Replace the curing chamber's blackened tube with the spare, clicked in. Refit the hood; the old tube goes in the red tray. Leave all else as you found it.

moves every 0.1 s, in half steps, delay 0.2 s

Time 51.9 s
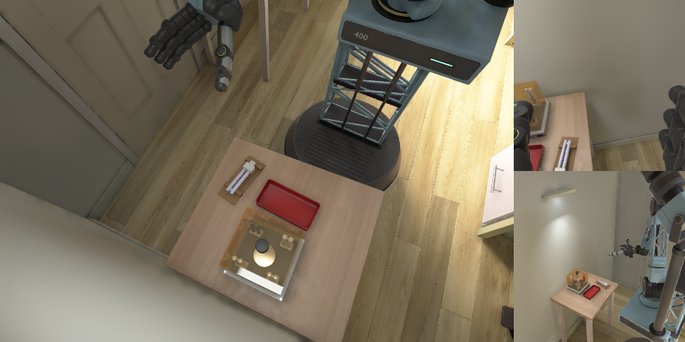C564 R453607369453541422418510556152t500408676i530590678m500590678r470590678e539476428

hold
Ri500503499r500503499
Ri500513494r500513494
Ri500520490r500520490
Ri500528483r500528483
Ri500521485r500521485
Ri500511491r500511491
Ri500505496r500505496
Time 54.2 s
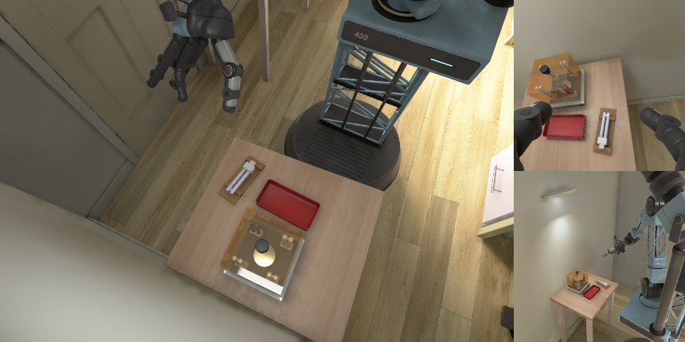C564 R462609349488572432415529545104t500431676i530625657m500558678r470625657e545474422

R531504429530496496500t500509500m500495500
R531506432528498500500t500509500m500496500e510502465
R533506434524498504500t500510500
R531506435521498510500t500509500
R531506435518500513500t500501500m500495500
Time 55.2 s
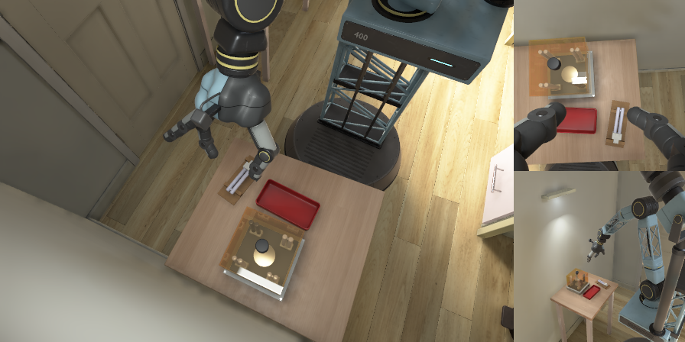C564 R479613314482592464413502549073t500448676i530625657m500544678r470625657e552475403

R540520424477494523500t500502500i500501499r500501499e511506466
R538524428470492521500e500508466
R533528436466492517500e473514473
R530532445465490510500e451520479
R520532460469490506500m500501500e436524484
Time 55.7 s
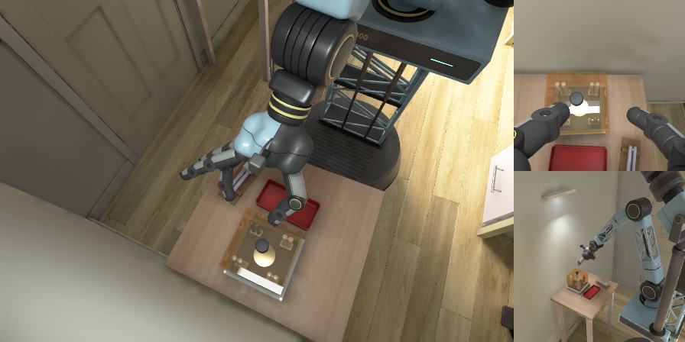C564 R490618292466577446411493546069t500452676i530625657m500544678r470625657e553478393

R516530470472490503500e436524487
R509522483479494501500
R504516493487496499500
R500506500493498499500
R499502501
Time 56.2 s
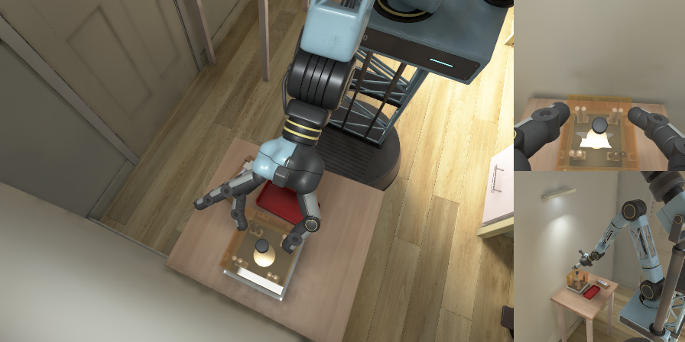C564 R494624284469564430408499540070t500452676i530625657m500545678r470625657e542483389

hold
hold
R497506500t500501500m500499500
R497514500t500504500m500496500
R496526499t500508500m500495500
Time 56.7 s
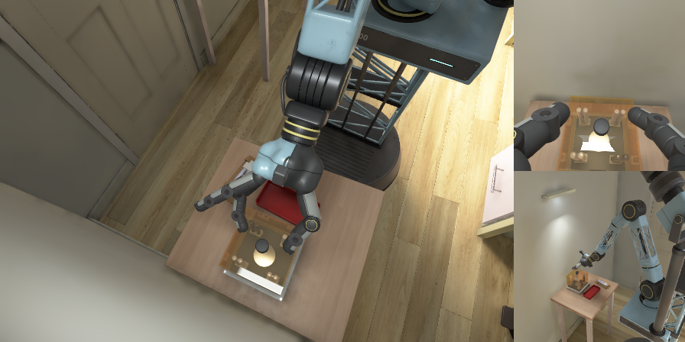C564 R494625284469563429408500540070t500452676i530625657m500545678r470625657e540483389

R494536497t500505500m500495500
R492548497t500505500m500495500
R492554497t500505500m500495500
R493552496t500503500
R494544497t500509499i500496504m500488498r500496504
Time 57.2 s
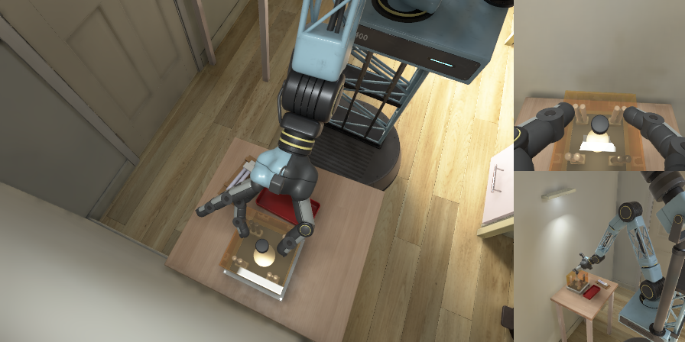C564 R492633283469563429408500540057t500458676i530625657m500539678r470625657e535487384

R496530499t500501500i500499500m500499500r500499500
R499518499t500501500i500501499r500501499
R500510500m500504501
Rt500499500
hold
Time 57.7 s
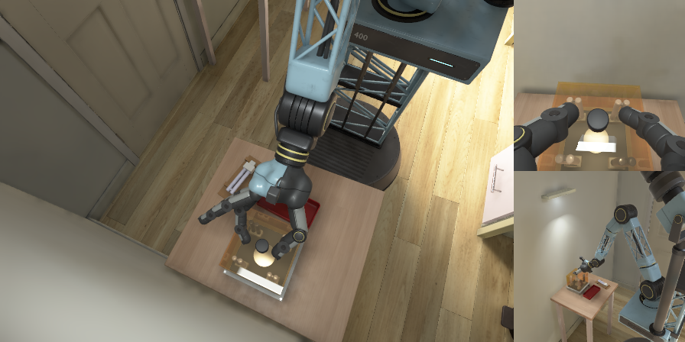C564 R491642283469563429408500540049t500463676i530625657m500535678r470625657e529493378

R500498500
hold
R500502500t500504500m500497500
R500506500t500505500m500495500
R501512501t500505500m500495500
R501516501t500505500m500495500
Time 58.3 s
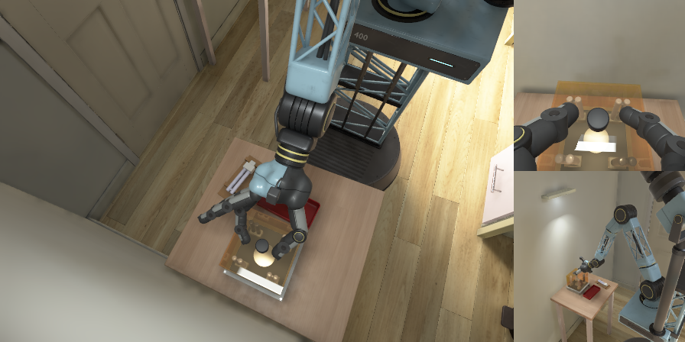C564 R491642283469563429408500540047t500464676i530625656m500534678r470625656e529494377

R501516501t500505500m500495500
R500514500t500505500m500495500
R500510500t500505500m500495500
Rt500505500m500495500
Rt500505500m500495500
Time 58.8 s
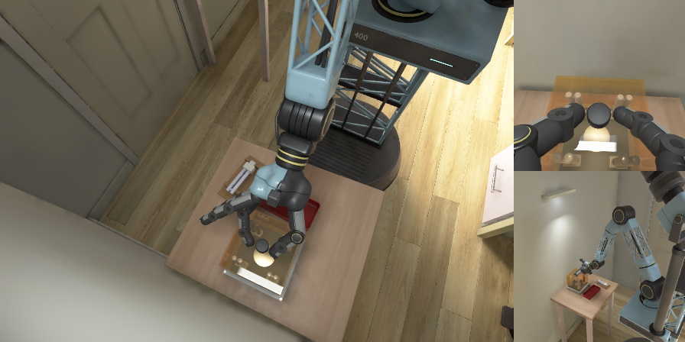C564 R491646283469563429408500540030t500472676i530625656m500525678r470625656e527496375

Rt500501500m500495500
Rt500503499i500499501m500495498r500499501
Rt500511496i500494505m500483493r500494505
R500498500t500519493i500493506m500473488r500493506
R501492501t500521491i500493506m500470486r500493506
R501478501t500521492i500492506r500492506
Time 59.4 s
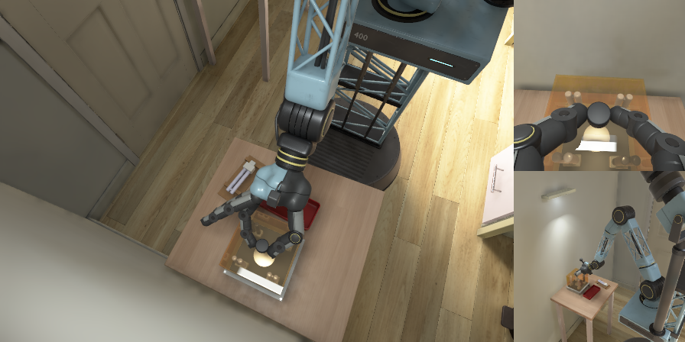C564 R491646283469563429408500540022t500475675i530621660m500521677r470621660e527496375

R500460500i500492506m500470486r500492506
R500440500i500492506r500492506
R500418503i500492505r500492505
R501404501i500492505r500492505
R501398501i500493504r500493504
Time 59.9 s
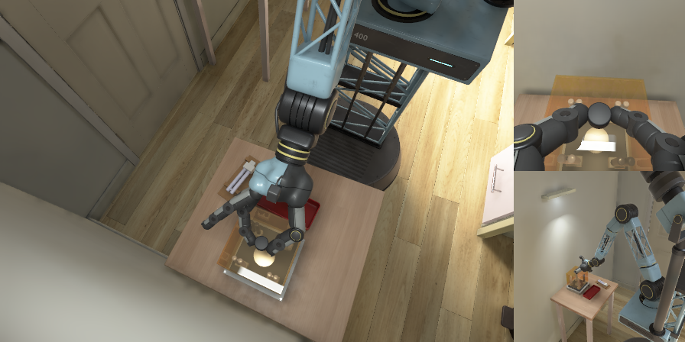C564 R491638283469563429408500540022t500476675i530611668m500521677r470611668e530492379

R511404497i500493504r500493504
R525414497
R550432493500500500500i500495502r500495502
R572456490
R591476486i500497501r500497501
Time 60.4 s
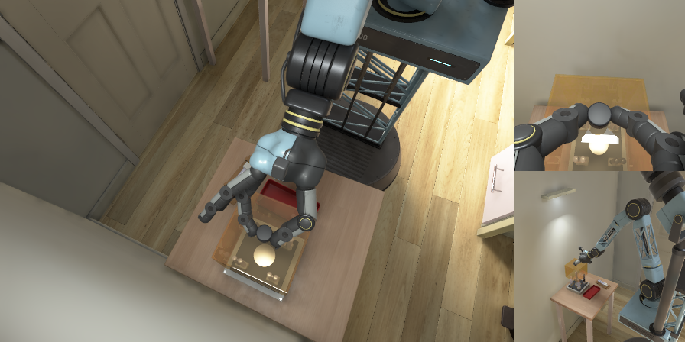C564 R496613282469563429408500540022t500476675i530600674m500521677r470600674e547478396

R603490485i500496501r500496501e552488496
R605502486e541494490
R600514488e535498482
R592526488e528506472
R582542489
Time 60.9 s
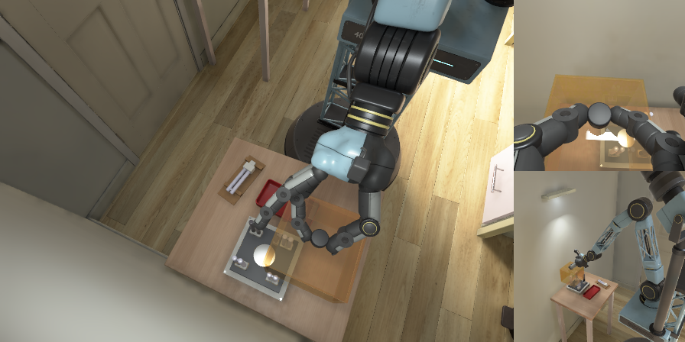C564 R518611279469563429408500540022t500476675i530594676m500521677r470594676e558475396

R561564493
R538584496
R521598496
R510604499500500500500
R504602501
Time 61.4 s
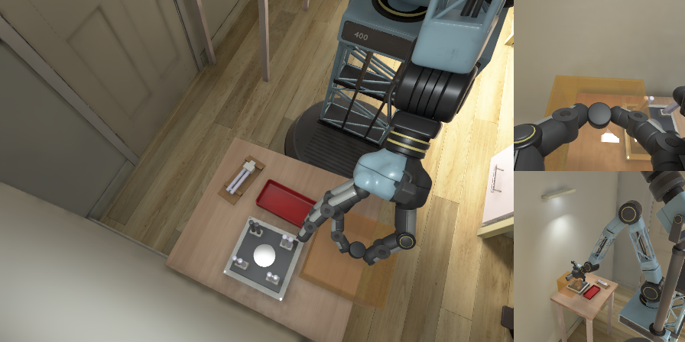C564 R534626277469563429409500540022t500476675i530594676m500521677r470594676e560480383

R500592503
R500576503
R500556503
R500536503
R499518501
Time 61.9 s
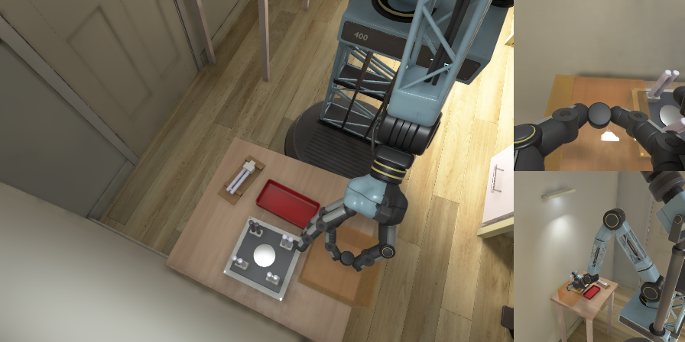C564 R535651277469563429409500540022t500476675i530594676m500521677r470594676e547497359

R499506501
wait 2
R500500500t500511496m500482493
Rt500501500m500498500
Rt500499500m500501500
hold
R500500500t500499500
R500498500m500500499
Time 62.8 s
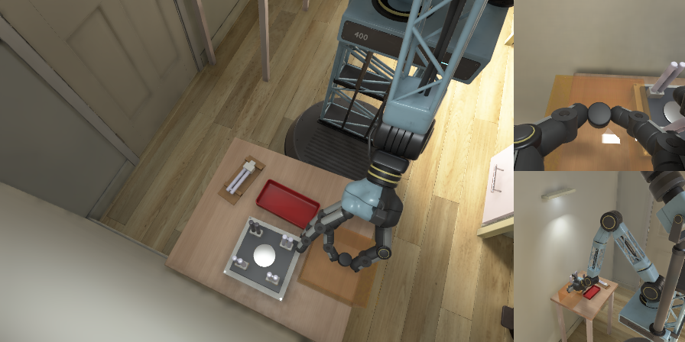C564 R535653277469563429409500540026t500474676i530594676m500523678r470594676e546499357

R499492501t500496500i500504498m500505500r500504498
R497482503t500490500i500514493m500510500r500514493
R489466506t500487500i500522488m500512501r500522488
R477450508t500492500i500518489m500508500r500518489
R458444517i500513491m500504500r500513491
R438448525i500510492r500510492
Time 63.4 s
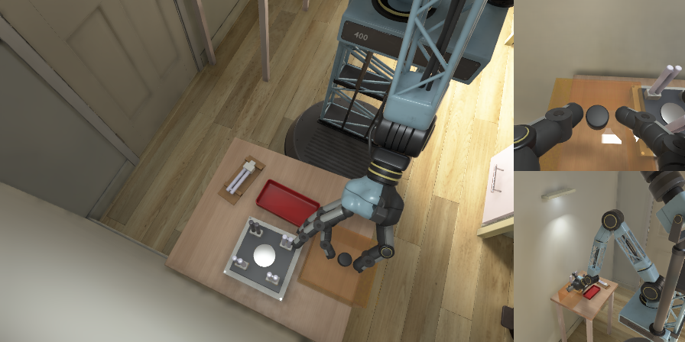C564 R534649277469563429409500540046t500464676i530611667m500533678r470611667e547494363

R421466534
R409484537i500505496r500505496
R404504539501500499500i500503498r500503498
R399516541
R401528542
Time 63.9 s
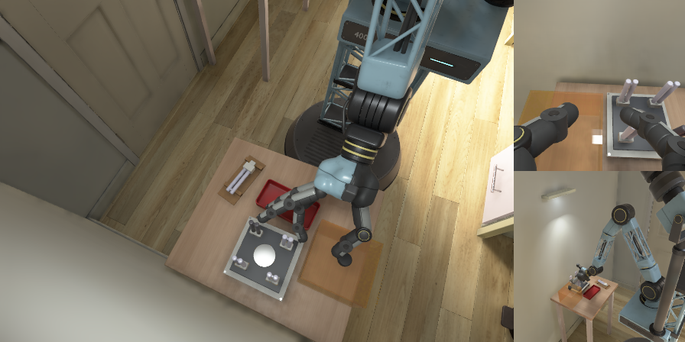C564 R516640285469563429409500540050t500463676i530623658m500535678r470623658e539489377

R405530541
R415528537
R426522531e452520517
R448518521e467514510
R467512513e479510507
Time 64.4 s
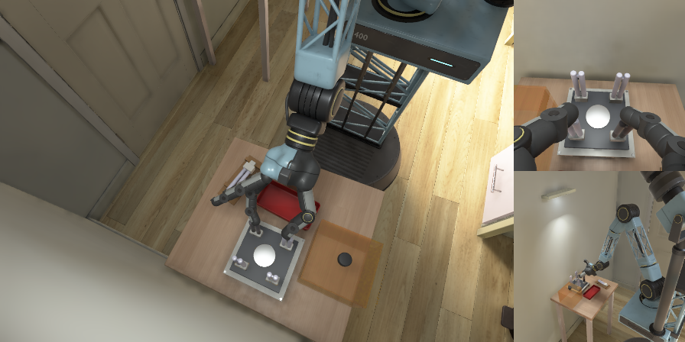C564 R492646295469564429408500540050t500463676i530625657m500535678r470625657e522494383

R484504507e489504506
hold
hold
hold
hold
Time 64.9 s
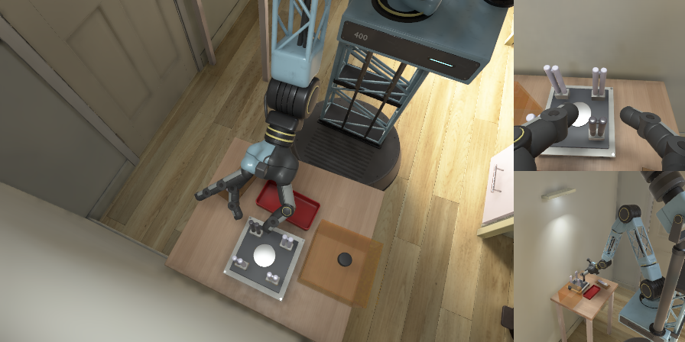C564 R486648297469564429408500540050t500463676i530625657m500535678r470625657e519496384

R500510500t500503500m500497500
R500520500t500505500m500495500
R499530499
R500534500t500505500m500495500
R500532500t500505500m500496500
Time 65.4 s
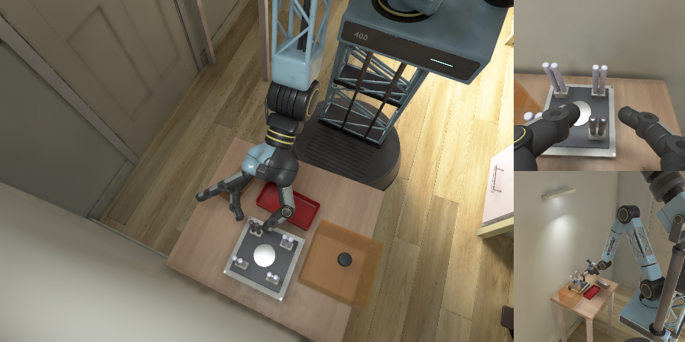C564 R486652297469564430409500540042t500466676i530625657m500532678r470625657e517498382

R500526500t500505500m500496500
Rt500505500m500496500
R501504501t500505500m500496500
Rt500505500m500496500
R500500500503500500500t500505500m500496500
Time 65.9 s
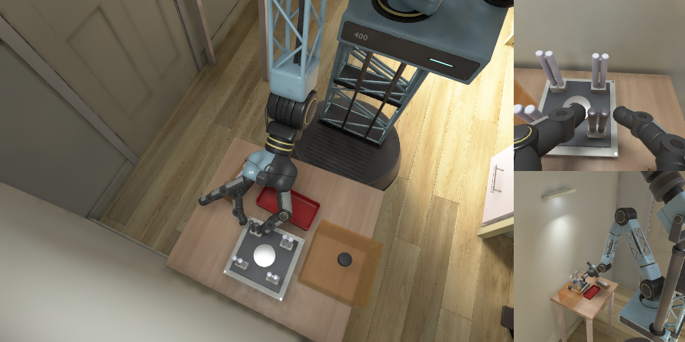C564 R486657297469564429409500540029t500473676i530625657m500526678r470625657e514502379

R500500500t500501500m500496500
R500500500500500500500t500499500m500496500
Rt500501500m500500501
Rt500509497i500498501m500489496r500498501
R500496500t500517494i500495504m500478490r500495504
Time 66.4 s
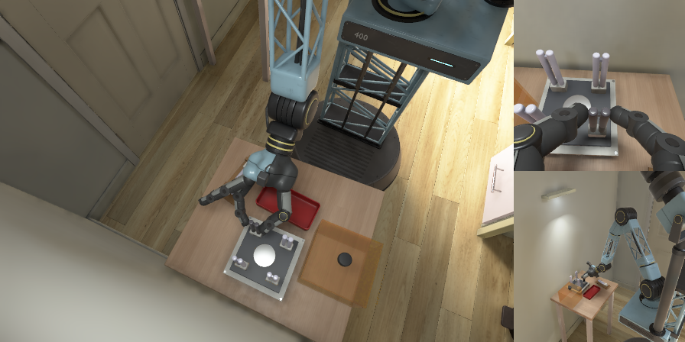C564 R486657297469564430409500540024t500475676i530625657m500522678r470625657e514502379

R500494500t500522491i500493506m500470485r500493506
R500488500i500492506m500471486r500492506
R501484501i500492506m500471487r500492506
R501474501t500520492i500492506r500492506
R501466504501502499500i500492505r500492505
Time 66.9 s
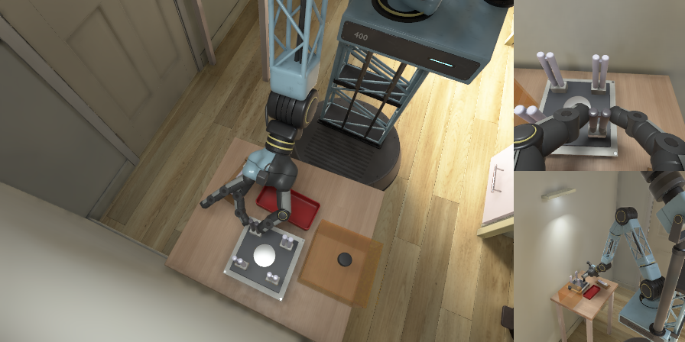C564 R486655297469564430409500540019t500478675i530615665m500520677r470615665e515501380

R504464510503508492500i500492505r500492505
R507468518504514484500i500492505r500492505
R511478528507524473500i500492505r500492505
R514488537511534463500i500492504r500492504
R515502538514542455500
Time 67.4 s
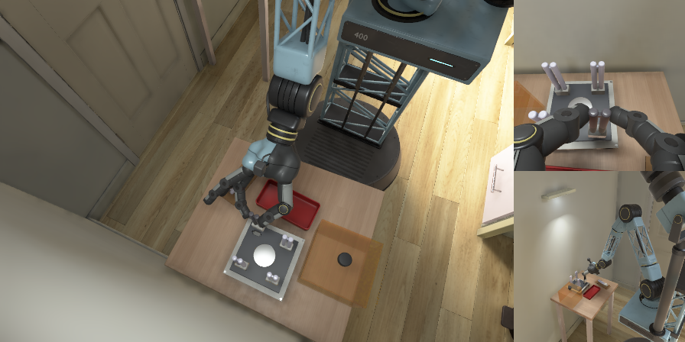C564 R487648300469568433412506547019t500478675i530604672m500520677r470604672e520494386

R514514537516548451500
R511520534516550448500i500497501r500497501
R511520531516552448500
R510520530516552448500
R508522525516550448500
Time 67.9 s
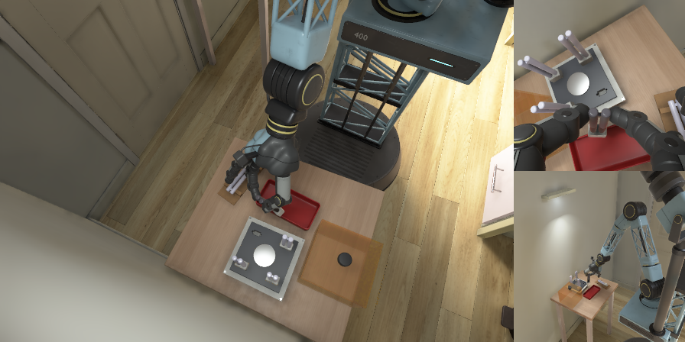C564 R491651310479586453445529578019t500478675i530596676m500520677r470596676e525489392

R506522525516548448500
R504524527517548446500e465522496
R506526525517548446500e455530491
R504530524519548445500
R503536523521546445500
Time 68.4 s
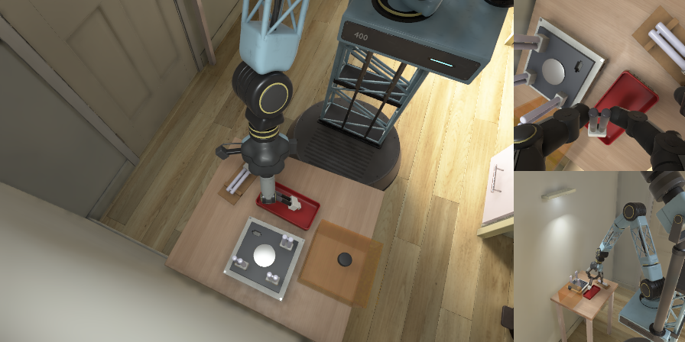C564 R494657318507596471504528596019t500478675i530595676m500520677r470595676e518493392

R503540523521542448500
R501540518520536455500
R501538516517528463500
R501532510513518473500
R503524506507510484500
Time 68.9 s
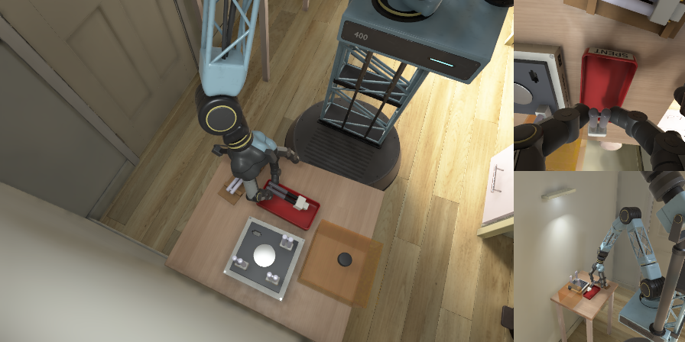C564 R495665323536591479543504590019t500478675i530595676m500520677r470595676e508503387

R500512506503504494500
R500502503500502497500
R500498500
R500500500500500500500
hold
